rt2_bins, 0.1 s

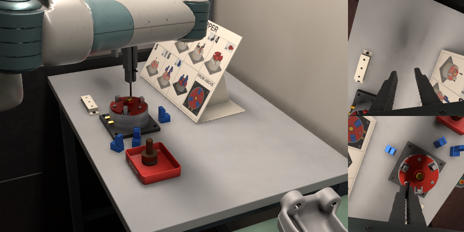R 548 180 142, -1 0 -100, -99 -14 1, 4. L 629 380 148, 0 0 -100, 95 30 0, 39. Base. Camera -148 -961 735, 53 70 -48, 80 -60 1

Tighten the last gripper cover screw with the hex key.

0 128 128 128 128 128 170 255 128 128 128 128 128 128 177 128 128 128
